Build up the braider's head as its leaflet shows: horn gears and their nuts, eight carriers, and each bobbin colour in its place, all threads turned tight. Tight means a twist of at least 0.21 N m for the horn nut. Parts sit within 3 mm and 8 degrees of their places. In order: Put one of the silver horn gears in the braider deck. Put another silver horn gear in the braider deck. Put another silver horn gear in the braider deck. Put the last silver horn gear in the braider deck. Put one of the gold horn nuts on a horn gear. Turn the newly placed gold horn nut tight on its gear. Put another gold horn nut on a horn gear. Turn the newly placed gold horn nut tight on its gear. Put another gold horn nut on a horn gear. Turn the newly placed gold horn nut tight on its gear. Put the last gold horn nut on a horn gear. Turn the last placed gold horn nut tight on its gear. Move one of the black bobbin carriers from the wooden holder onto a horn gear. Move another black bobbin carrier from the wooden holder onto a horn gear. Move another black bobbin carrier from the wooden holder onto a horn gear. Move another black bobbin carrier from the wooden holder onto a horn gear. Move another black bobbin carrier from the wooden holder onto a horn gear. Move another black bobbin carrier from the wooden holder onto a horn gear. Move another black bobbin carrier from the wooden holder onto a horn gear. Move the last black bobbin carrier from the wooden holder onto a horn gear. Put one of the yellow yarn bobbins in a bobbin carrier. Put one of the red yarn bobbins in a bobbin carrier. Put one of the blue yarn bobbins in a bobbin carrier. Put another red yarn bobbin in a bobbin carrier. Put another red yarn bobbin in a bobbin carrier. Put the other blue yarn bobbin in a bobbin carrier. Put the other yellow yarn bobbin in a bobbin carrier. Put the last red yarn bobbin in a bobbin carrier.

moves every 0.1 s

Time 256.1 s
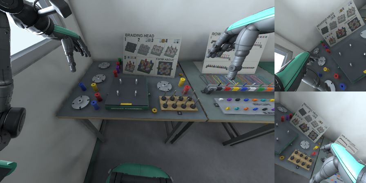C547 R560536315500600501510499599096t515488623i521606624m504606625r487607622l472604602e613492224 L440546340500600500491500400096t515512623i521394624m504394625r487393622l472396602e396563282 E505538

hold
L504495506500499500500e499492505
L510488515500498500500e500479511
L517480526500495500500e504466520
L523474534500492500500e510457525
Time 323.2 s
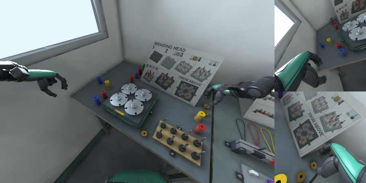C545 R602599336500600500509500600034t515522625i524571625m506572625r490540567l479539559e626536231 L403577333500600500472500404038t515480624i524427625m506427626r490460566l479461560e370529230 E501536

R500460500
R500458500
R500468500
R500483500
hold
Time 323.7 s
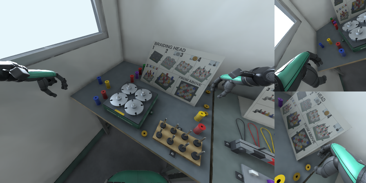C545 R602585336500600500509500600034t515522625i524571625m506572625r490540567l479539559e627534230 L403577333500600500472500404038t515480624i524427625m506427626r490460566l479461560e370529230 E501536

hold
hold
R501506498
R503514496
R503528495
R502537497500499501500
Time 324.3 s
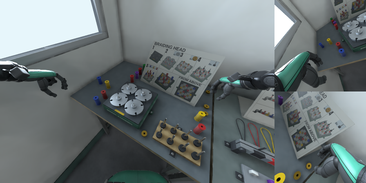C545 R603590335500600500509500600034t515522625i524571625m506572625r490540567l479539559e627534229 L403577333500600500472500404038t515480624i524427625m506427626r490460566l479461560e370529230 E501536

R501537499
R500528500
R499516500
hold
hold
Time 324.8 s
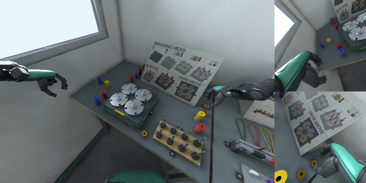C545 R603602334499600500508500600034t515522625i524571625m506572625r490540567l479539559e627535230 L403577333500600500472500404038t515480624i524427625m506427626r490460566l479461560e370529230 E501536

hold
R501504499
R502510499
R502516500
R501518500
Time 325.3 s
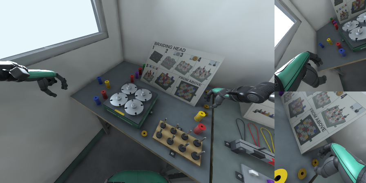C545 R604606334499600500508500600034t515522625i524571625m506572625r490540567l479539559e627536231 L403577333500600500472500404038t515480624i524427625m506427626r490460566l479461560e370529230 E501536

R500520500
R500519500
R500514500
R500507500
R500502500
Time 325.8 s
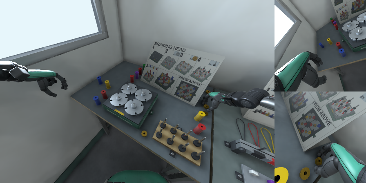C545 R604613334499600500508500600034t515522625i524571625m506572625r490540567l479539559e626537233 L403577333500600500472500404038t515480624i524427625m506427626r490460566l479461560e370529230 E501536

R500501499
Rt500500499
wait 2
Rt500506500i500495500m500495500
Rt500510500i500490500m500490500
Rt500505500i500498500m500498500r500500499
Rt501518495i499492498m500493497r500500497l500501498
